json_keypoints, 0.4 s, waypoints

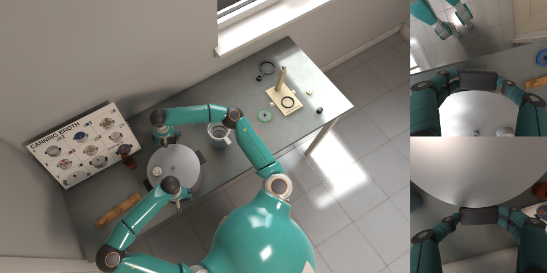R 607 -110 145, 1 0 -100, 57 82 1, 64, tips 0 -40 145, 12 41 147, -12 41 147. L 378 53 145, 0 -1 -100, 58 81 0, 64, tips 0 40 145, 12 -41 146, -12 -41 146. Base. Camera 66 132 1424, 30 -27 -92, -75 -66 -5
{"right": {"points": [606.5, -109.9, 265.2, 583.4, -144.0, 145.0, 631.3, -75.2, 145.5], "thumb": [0.0, -39.9, 145.2], "index": [11.5, 41.0, 146.5], "middle": [-11.5, 40.9, 146.5]}, "left": {"points": [377.8, 54.2, 265.0, 402.4, 87.6, 144.9, 353.6, 19.4, 145.2], "thumb": [0.0, 40.2, 145.2], "index": [11.5, -40.9, 146.4], "middle": [-11.5, -40.7, 146.4]}, "base": [0.0, 0.0, 0.000]}

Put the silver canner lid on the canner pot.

{"right": {"points": [565.9, -146.8, 256.2, 536.4, -165.0, 136.2, 594.9, -127.9, 136.2], "thumb": [0.0, -15.2, 139.9], "index": [11.5, 20.3, 143.5], "middle": [-11.5, 20.2, 143.5]}, "left": {"points": [420.0, 90.1, 257.4, 449.5, 108.1, 137.4, 390.3, 72.2, 137.5], "thumb": [0.0, 14.3, 139.4], "index": [11.5, -20.5, 143.5], "middle": [-11.5, -20.5, 143.5]}, "base": [0.1, -0.1, 0.000]}
